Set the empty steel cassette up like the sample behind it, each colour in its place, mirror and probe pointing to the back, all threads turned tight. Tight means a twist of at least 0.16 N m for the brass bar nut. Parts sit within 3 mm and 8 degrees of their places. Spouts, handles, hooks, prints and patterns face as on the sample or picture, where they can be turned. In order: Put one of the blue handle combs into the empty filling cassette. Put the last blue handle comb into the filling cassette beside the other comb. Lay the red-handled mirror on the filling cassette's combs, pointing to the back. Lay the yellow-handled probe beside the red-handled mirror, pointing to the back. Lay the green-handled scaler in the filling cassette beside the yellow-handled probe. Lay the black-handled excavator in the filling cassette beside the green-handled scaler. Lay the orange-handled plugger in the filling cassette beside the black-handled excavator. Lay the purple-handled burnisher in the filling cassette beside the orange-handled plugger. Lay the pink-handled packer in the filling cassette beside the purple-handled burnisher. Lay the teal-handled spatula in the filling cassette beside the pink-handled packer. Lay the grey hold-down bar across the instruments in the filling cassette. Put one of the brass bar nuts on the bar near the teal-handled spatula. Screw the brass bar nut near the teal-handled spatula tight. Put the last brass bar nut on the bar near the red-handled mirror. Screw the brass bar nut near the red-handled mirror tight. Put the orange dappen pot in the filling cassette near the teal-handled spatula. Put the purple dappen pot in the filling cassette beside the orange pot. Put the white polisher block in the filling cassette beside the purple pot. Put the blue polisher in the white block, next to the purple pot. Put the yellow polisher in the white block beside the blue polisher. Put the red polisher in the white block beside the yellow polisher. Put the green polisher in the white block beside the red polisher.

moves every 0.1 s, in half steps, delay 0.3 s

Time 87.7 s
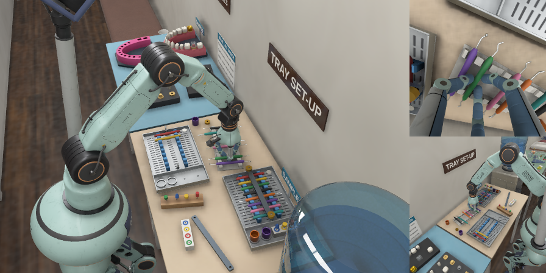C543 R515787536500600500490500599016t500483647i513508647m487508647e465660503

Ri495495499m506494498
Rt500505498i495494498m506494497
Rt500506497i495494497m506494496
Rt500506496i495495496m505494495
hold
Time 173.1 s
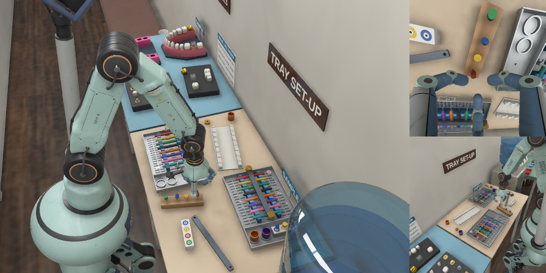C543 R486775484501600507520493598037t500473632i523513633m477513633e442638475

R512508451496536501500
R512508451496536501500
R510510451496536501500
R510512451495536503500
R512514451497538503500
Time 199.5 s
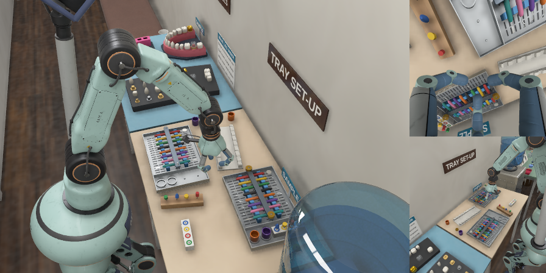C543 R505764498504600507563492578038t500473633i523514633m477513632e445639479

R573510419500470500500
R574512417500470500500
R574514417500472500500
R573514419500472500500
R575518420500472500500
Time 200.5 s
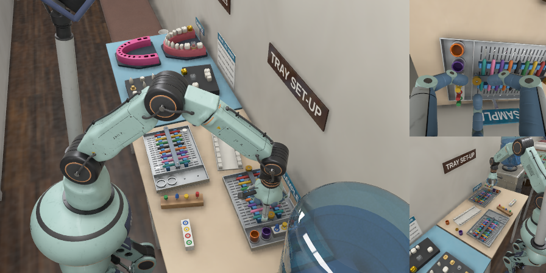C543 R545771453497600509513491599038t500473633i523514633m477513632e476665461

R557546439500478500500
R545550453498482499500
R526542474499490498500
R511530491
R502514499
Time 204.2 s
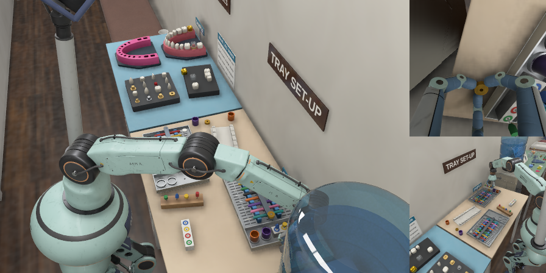C543 R566793433494600508486491599020t500490633i518510633m480511633e491700450

Rt500502499i494498498m506498497
Rt500503498i494497497m507497496
hold
Ri493497496
hold
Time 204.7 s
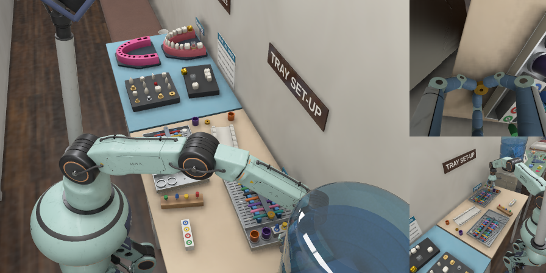C543 R566793433494600508486491599018t500489631i518509632m481510632e491700450

R500492500
R499476502m508497496
R488454511i492497496
R470432525499498502500
R452424542499494502500t500504498i491497495m509497495
R438434555502492501500i491496495m509496495
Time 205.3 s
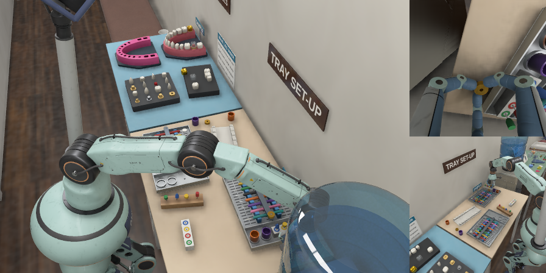C543 R565788434494600508486491599018t500489631i517509632m481510632e490695450

R427446564502492501500t500504497
R422458567502492501500
R422466569501490502500m510496494
R419472570501490502500
R419478572502490501500
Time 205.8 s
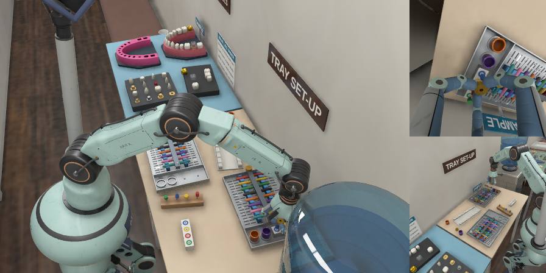C543 R548772449494599508480491598018t500489631i517509632m481510632e477667460

R418482574502492501500
R419484572501492502500
R419488572501490502500
R418492574501490502500
R416494574501490502500
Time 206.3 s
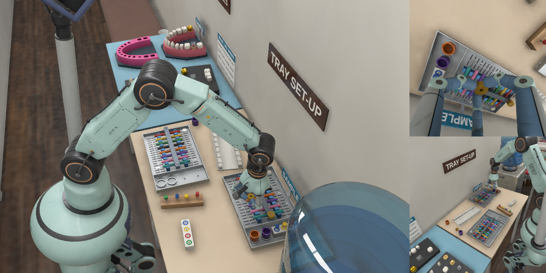C543 R526766468493599508472490595018t500489631i517509632m481510632e462650469

R417496572502490501500
R419498572502492501500
R419502572501492502500
R418506574501490502500
R418510574502490501500
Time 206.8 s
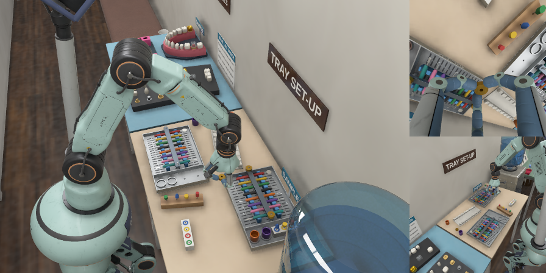C543 R503764488492599508463490592018t500489631i517509632m481510632e447640476

R419514572504490501500
R419520572503492503500
R423526571501492502500
R429536565502492501500
R441546552502494501500
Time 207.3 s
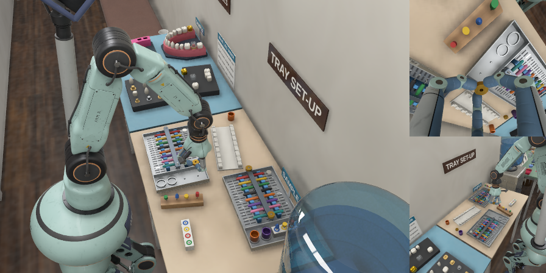C543 R481768507491599508455488589018t500489631i517509632m481510632e437636482

R460546536502496501500t500504498i490496494m510497494
R482536520
R494522507
R500510500
hold
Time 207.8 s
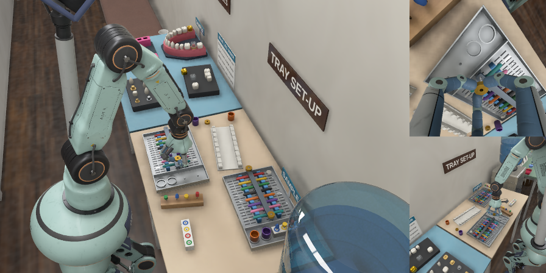C543 R467778519491599508451488586018t500489631i517509632m481510632e441639489

hold
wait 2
R500502500
R500506500
R499510502
R499512502498498499500
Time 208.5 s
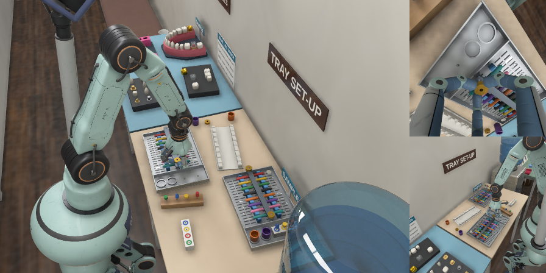C543 R467780519490599509451488586018t500489632i517509632m481510632e442640490

R500512500
R500510500500500500500
R500510500
Rt500503498m511498494
R500498500
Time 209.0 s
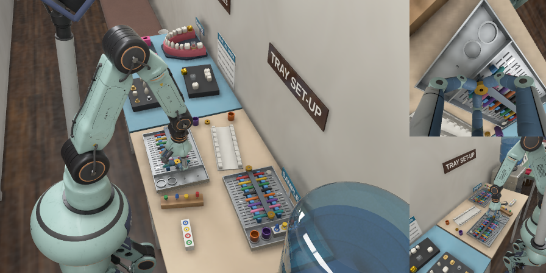C543 R467782520491599508450489586018t500490632i517509632m481510632e444641492

hold
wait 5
R501500498
hold
hold
Rt500502499i489496493
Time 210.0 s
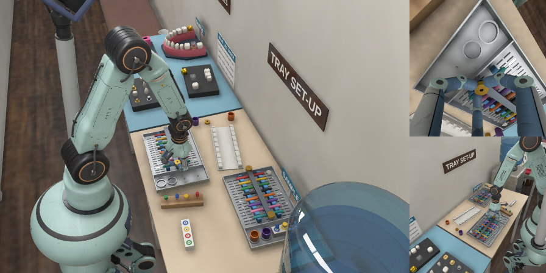C543 R467783520490599508451488586018t500490631i518509632m481510632e445641492

Ri492497495m508498496
Rt500501500i498499499m502499499
Rt500499500i501501500m499501500
Rt500496500i503502500m497502500
Rt500492500i505503500m495503500
Rt500487501i507504500m493504500
Ri503502500m497502500
Ri499500500m502499500
hold
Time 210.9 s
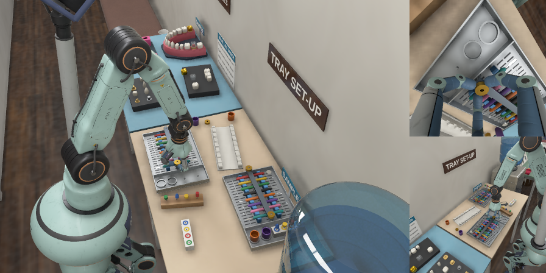C543 R467783519490599508451488586028t500484632i521512632m478513632e445641492

Rt500499500
hold
hold
R499500502498500499500
R497500503493500494500
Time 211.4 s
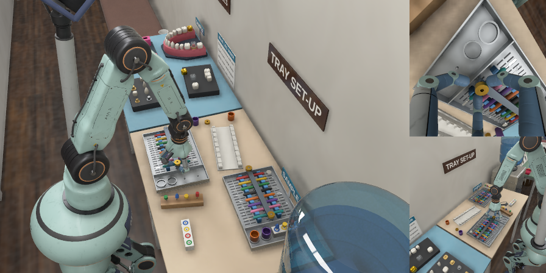C543 R467783519490599508451488586033t500476632i521512632m479512632e445641492

R495502509491500489500
R495502511491500489500
R495502509492500491500
R498500506495500494500
R499500502
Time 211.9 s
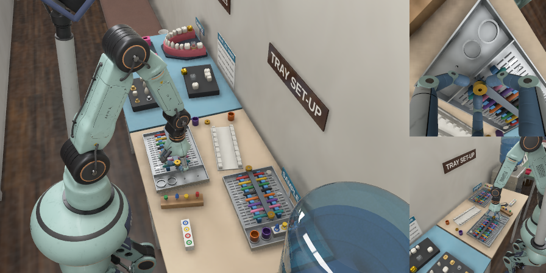C543 R466783521496600502450496587033t500475632i521512632m479512632e443641494

hold
hold
R500500500500504500500t500504500i496498500m504498500
R500502500500510500500
R498502499500526500500t500504500i496498500
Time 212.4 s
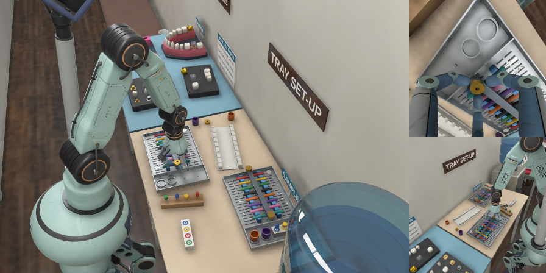C543 R466783522499600500450499587033t500475632i521512632m479512632e442641495

R501500498500544500500t500503500i496498500m504498500
R500498500500570500500t500503500i496498500m504498500
R500500500499590502500t500502498i496497497m504497497
R500500500498600501500t500510493i486492489m514491489
R500500500498602499500t500516487i478488479m522487479
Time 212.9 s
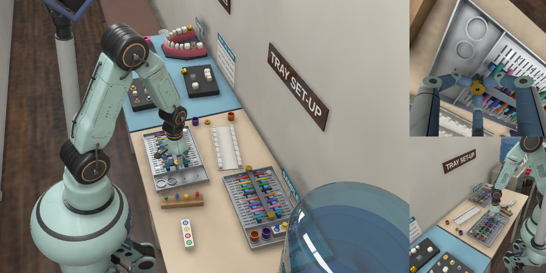C543 R466783521499600500482499598022t500481633i516509632m484510632e442641495

R500500500500602500500t500516488i477488479m522486479
R501498498500600500500t500515490i479490483m521487482
R501496498500600500500t500513492i480491485m520487484
R500496500500602500500i480492486m518488485
R499496498500602500500t500511493i482493487m517488486
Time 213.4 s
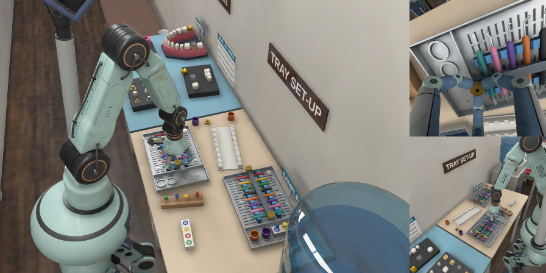C543 R466784522499600500569501572017t500483630i514506630m486509630e443642495

R499498498499600502500t500510493i483494488m516489487
R499498498499602502500t500509494i484494489m515489488
R499498498500600500500i484495489m514490489
R498498499500600500500t500508495i485495490
R498498499500602500500i485496490m513491489
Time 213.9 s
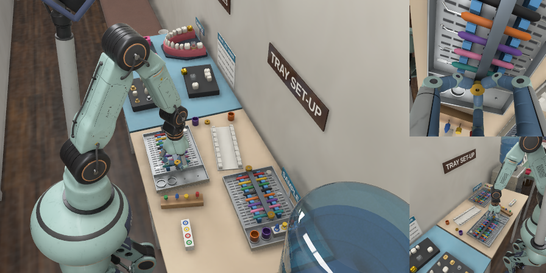C543 R466784522498600500599502485017t500483631i515507630m486509631e443641495

R498498499500600500500
R496498499500600500500m513491490
R496498499498600501500
R496498499498600501500
R496498499500602500500
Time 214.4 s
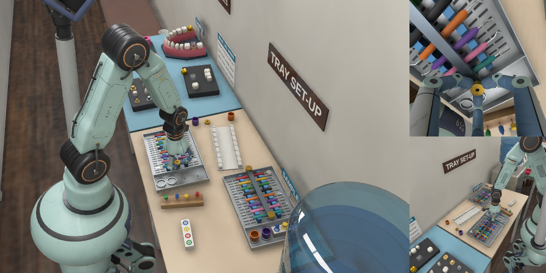C543 R466784521499600501546501411018t500483631i514508631m485509631e443641495

R496498499500600500500
R498498501498580499500
R498498501498558499500
R498498501500530500500
Rm514490489
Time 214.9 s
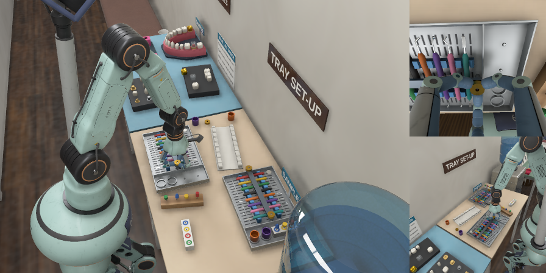C543 R466784521499600500460500408018t500483631i514508631m485509631e443641495

hold
R498498501500500500500
hold
Rt500507496i489496493m511493492
R495496503500496500500t500502499i496499498m504497498
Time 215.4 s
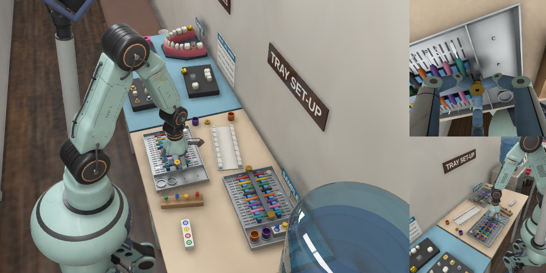C543 R466784521499600501448500415018t500483631i514508631m485508631e443641495

R495496503500488500500t500499500i501500500m499500500
R495496503500472500500t500497500i502501500m497501500
R498498501500452500500t500495499i503502499m496502499
R498498501501426498500t500494500i504503500m495503500
R500500500501406498500t500496501i504503500m496503501
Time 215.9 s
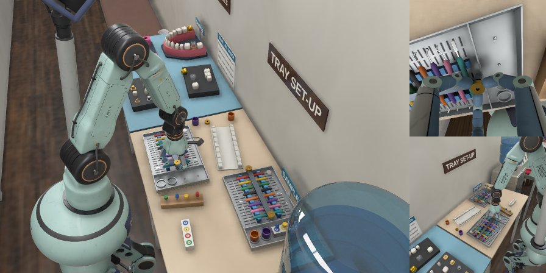C543 R466783521499600501456500410022t500480632i517509632m484509631e442641495

R500500500501396498500i503502501
R500500500500396500500i501501501
R500500500500396500500m499500501
R500500500501398498500
R500500500501394498500
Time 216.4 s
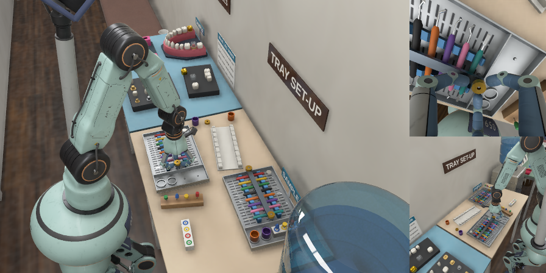C543 R466783522499600500539501408033t500475632i522512632m479512632e442641495

R500500500500394500500
R500500500500398500500
R500500500502396501500
R500500500502396501500
R500500500501394498500
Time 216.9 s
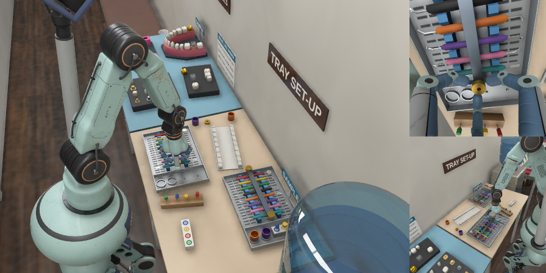C543 R466783522499600501598501480034t500475632i521512632m478512633e442641495

R500500500501396498500
R500500500500396500500
R500500500500396500500
R500500500501394498500
R500500500501394498500
